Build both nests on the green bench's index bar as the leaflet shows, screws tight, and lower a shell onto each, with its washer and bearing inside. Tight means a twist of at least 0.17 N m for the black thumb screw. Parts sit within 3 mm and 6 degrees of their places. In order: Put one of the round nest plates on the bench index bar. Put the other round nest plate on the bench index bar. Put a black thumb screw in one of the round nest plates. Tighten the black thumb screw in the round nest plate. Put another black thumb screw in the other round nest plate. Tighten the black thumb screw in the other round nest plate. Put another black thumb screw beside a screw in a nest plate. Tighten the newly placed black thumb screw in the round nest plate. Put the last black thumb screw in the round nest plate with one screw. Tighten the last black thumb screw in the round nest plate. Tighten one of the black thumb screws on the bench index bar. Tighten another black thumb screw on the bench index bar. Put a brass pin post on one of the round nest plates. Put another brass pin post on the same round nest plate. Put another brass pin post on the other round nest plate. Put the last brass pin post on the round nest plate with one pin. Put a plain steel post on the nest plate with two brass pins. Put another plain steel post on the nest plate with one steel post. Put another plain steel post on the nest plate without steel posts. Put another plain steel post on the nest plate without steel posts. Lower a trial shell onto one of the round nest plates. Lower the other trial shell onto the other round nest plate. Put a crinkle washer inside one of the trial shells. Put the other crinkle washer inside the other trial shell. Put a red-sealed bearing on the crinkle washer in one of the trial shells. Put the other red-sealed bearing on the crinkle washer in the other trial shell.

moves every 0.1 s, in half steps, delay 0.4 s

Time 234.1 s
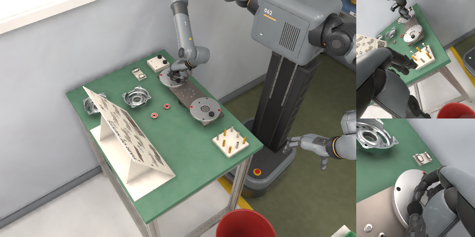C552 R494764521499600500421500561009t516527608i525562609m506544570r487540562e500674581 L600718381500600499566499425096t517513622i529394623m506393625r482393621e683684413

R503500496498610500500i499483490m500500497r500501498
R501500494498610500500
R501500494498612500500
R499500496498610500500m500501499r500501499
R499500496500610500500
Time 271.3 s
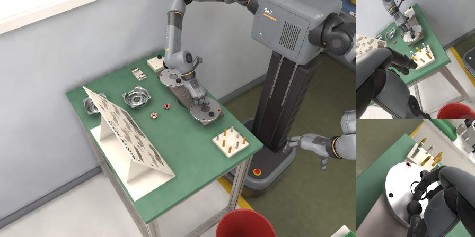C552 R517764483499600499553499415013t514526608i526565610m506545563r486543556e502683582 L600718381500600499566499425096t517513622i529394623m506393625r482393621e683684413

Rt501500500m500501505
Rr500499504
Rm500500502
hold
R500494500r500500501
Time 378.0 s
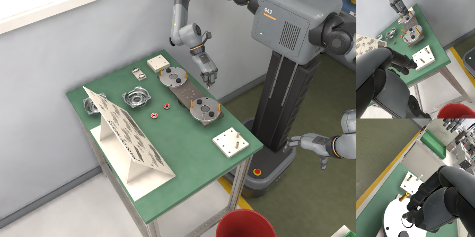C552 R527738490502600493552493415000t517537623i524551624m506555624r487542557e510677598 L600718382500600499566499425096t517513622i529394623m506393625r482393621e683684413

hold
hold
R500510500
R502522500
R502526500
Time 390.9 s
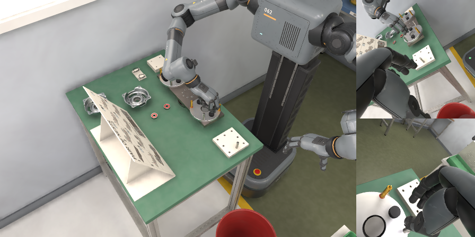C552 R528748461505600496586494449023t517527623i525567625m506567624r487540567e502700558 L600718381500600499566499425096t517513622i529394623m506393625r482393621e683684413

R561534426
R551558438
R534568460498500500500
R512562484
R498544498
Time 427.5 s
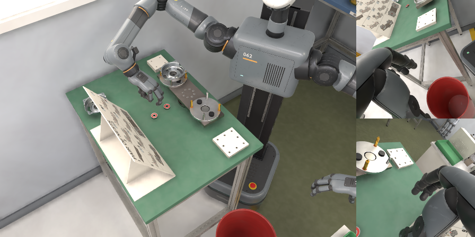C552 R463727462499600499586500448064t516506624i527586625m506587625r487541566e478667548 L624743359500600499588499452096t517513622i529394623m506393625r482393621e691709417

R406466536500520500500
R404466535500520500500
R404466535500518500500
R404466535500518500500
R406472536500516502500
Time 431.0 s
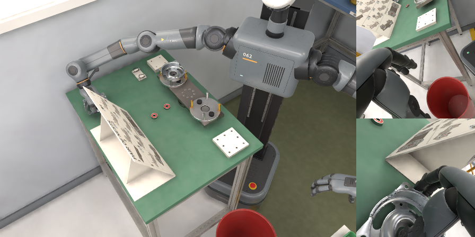C552 R400774486501600497558497419064t516506624i527587625m506587625r487541566e464706522 L624743360500600499588499452096t517513622i529394623m506393625r482393621e691709417

Rt500504500i500495500m500495500
Rt500504500i500495500m500495500
Rt500504500i500495500m500495500
Rt500504500i500495500m500494500
Rt500504500i500495500m500494500
Rt500504500i500495500m500494500
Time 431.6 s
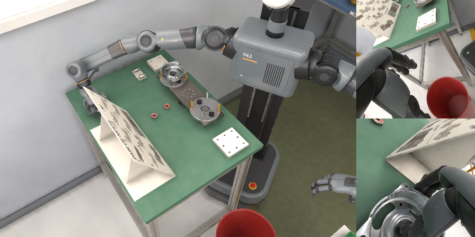C552 R400774486501600497558497419050t517513624i527579625m506579625r487541566e464706522 L624743360500600499588499452096t517513622i529394623m506393625r482393621e691709417

Rt500504500i500495500m500499500
Rt499500500i499495500
Rt500503500i500498500m500497499
Rt501514497i500494498m500491497r500500498
Rt502524494i499489497m500487496r500500497
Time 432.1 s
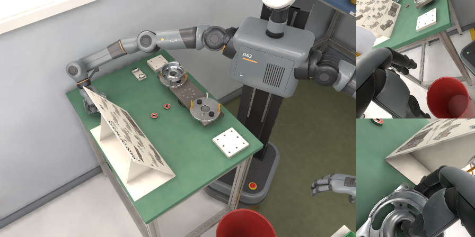C552 R400774486501600497558497419037t517518624i526572625m506572625r487541566e464706522 L624743359500600500588499452096t517513622i529394623m506393625r482393621e691709417

Rt502528492i499487496m500487495
R502498500t503528492i499486496m500486495r500500497
R502482500m500485495r500500497
R500464500
R500452500i499486497r500500497
R502452500
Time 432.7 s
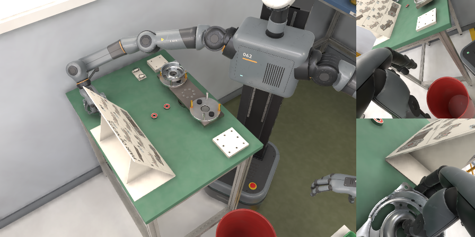C552 R400774486501600497558497419033t517521623i526570624m506571624r487541563e464706522 L623743360500600499588499452096t517513622i529394623m506393625r482393621e691709417

R500466502
R500486500r500501498
hold
hold
R520486517r500501499
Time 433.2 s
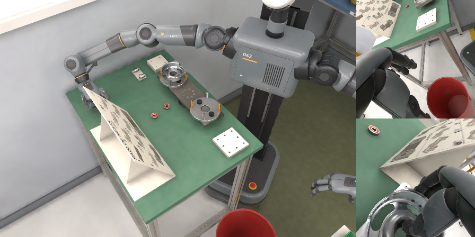C552 R400765486501600497558497419033t517520623i526570625m506570624r487541559e464700526 L624743360500600500588499452096t517513622i529394623m506393625r482393621e691709417

R544474534
R564462547
R578458549500498500500
R585458544500494500500
R588460536500492500500
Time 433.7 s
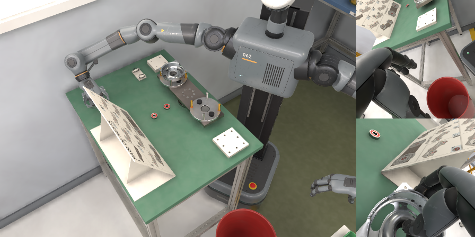C552 R403763488501600498559497419033t517520623i526570625m506570624r487542557e464696529 L623743359501600500588499452096t517513622i529394623m506393625r482393621e691709417

R591464525500492498500e556418534
R597466515500492498500
R599468501500490498500
R598472489500490498500
R597478473500488498500
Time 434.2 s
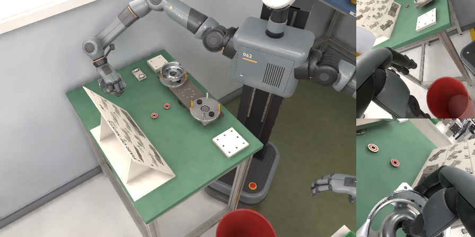C552 R424753499500600498562498421033t517520623i526570625m506570624r486542557e476669545 L623743359501600500588499452096t517513622i529394623m506393625r482393621e691709417

R594482462500488498500
R591484454500488498500
R586488449500488500500
R583490443500488500500m500487496
R579492438502488498500
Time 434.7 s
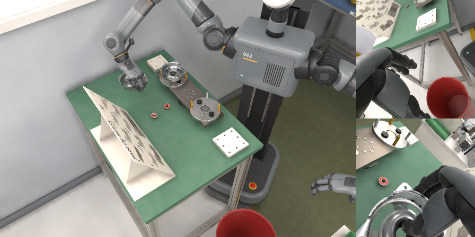C552 R451746496501600498569498428033t517520623i526570625m506570624r486542557e491653551 L624743360500600499588499452096t517513622i529394623m506393625r482393621e691709417

R578494434502486498500
R576496432500488500500
R574496429498488500500e475518493
R572494429500488500500e463528489
R571494427500490500500
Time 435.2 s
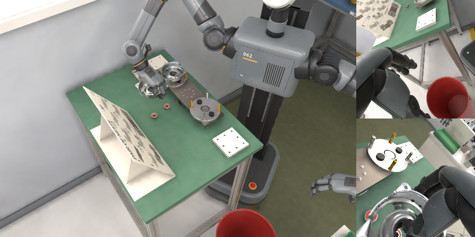C552 R473743481501600499577499436033t517520623i526570625m506570625r486542557e496648551 L624743360500600499588499452096t517513622i529394623m506393625r482393621e691709417

R569498425500490500500
R569498425500490500500
R569498425500490500500
R567498424498492500500
R565496422e428642436
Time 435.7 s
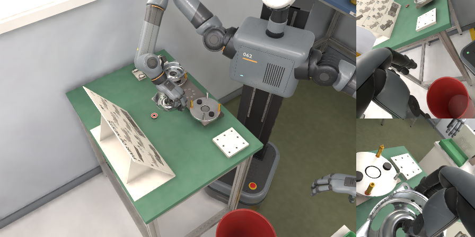C552 R493743461501600500583499445033t517520623i526570625m506570625r486542557e488654548 L624743360500600499588499452096t517513622i529394623m506393625r482393621e691709417

R565496422498498500500e447622412
R565498424500496500500
R555498435
R543496451
R523498477
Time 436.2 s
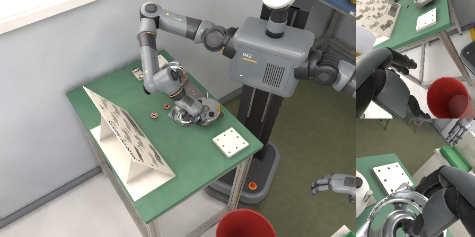C552 R511742441501600499587499451033t517520623i526570625m506570625r486542557e467683536 L623743360501600499588499452096t517513622i529394623m506393625r482393621e691709417

R509498495
hold
hold
B499500499
B494500490
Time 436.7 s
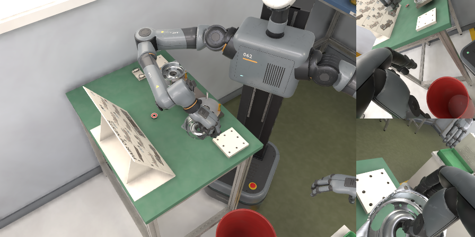C552 R522743427501600500588499452033t517520623i526570625m506570625r486542557e462699515 L624743359500600500588499452096t517513622i529394623m506393625r482393621e691709417

B483500474
R499498506 L499498504 B472501455
L499494510 B463502442
B459503435
R499496504 B458503436
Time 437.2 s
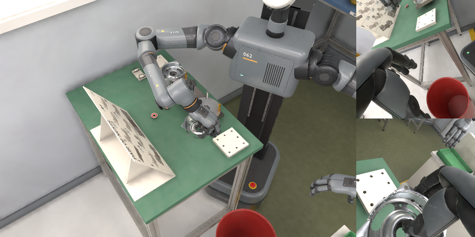C552 R522743429501600500587499450033t517520623i526570625m506570625r486542557e463699517 L622744360500600500587500451096t517513622i529394623m506393625r482393621e690709417

B462502443
B468501455
R503500496 B478501469
R501500496 L501502496 B490500486
R497502494
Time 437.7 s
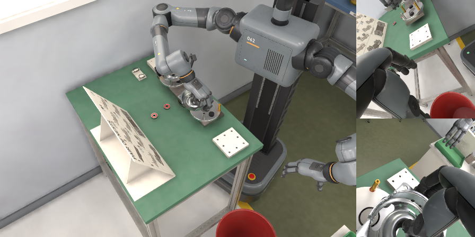C552 R518742466501600499573498432033t517520623i526570625m506570625r486542557e479698560 L601743375500600499574499432096t517513622i529394623m506393625r482393621e681709415

L499504494
hold
hold
R503496505
hold
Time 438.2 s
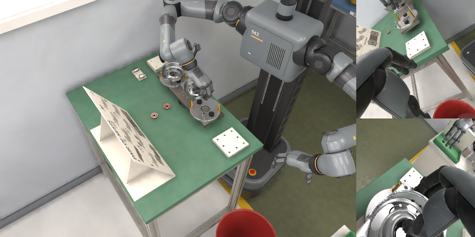C552 R520742478501600499568498427033t517520623i526570625m506570625r486542557e491698580 L595743381500600499568499427096t517513622i529394623m506393625r482393621e677709415

hold
Rt504528492
hold
R502498500
R514500490
